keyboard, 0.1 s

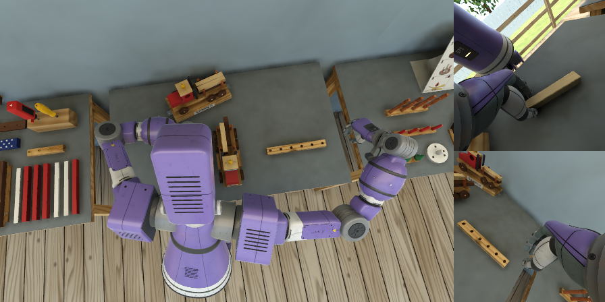R 472 944 299, 0 100 0, -35 0 94, 15, tips 15 32 125, 24 62 126, 6 61 125, -10 41 66. L -190 1164 224, 0 100 0, 14 0 99, 21, tips 15 -29 125, 23 -64 126, 6 -65 126, -10 -40 66. Base. Camera 1181, 0 97 25, 100 0 0

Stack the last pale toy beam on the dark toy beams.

L> x18 thumb 0 -2 0 middle 0 2 0
